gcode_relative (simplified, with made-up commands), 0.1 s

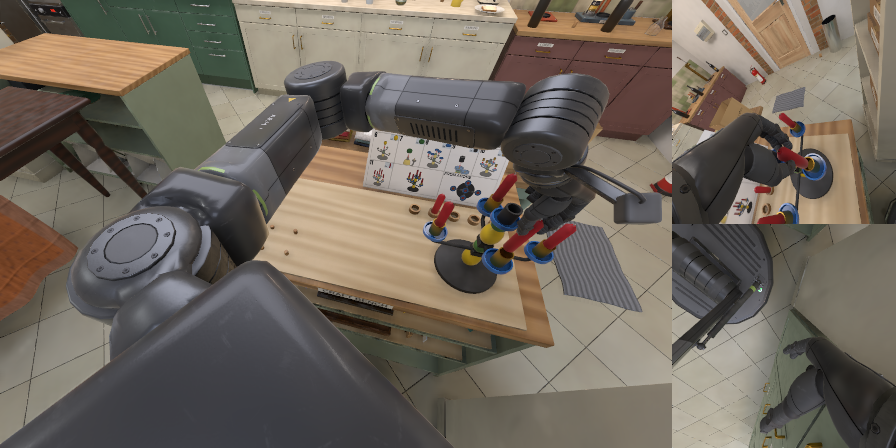R 38 -296 735, -86 -17 -48, 50 -9 -86, 96, tips 15 -12 123, 24 105 124, 6 106 125, -10 40 66, -21 39 60. L 448 -15 1117, 1 -2 -100, -87 50 -2, 14, tips 16 -33 124, 23 -62 126, 6 -61 125, -10 -43 56, -22 -42 51. Base. Head 44 53. Camera 44 51 1453, 43 42 -80, 69 -72 0

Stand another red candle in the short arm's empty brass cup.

T2 G91 G1 X0.1 Y0.6 Z-3.1 A0.0 B0.0 C0.0 S0.0
